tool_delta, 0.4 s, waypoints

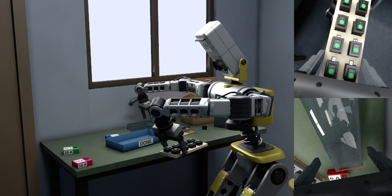R -2 494 2214, 24 97 11, -43 0 90, 110. L 102 426 1337, 32 88 34, 73 0 -68, 83. Base. Camera 557, 0 16 99, 100 3 0

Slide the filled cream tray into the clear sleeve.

R506504524500500500500 L500500500500500500493 B500500500
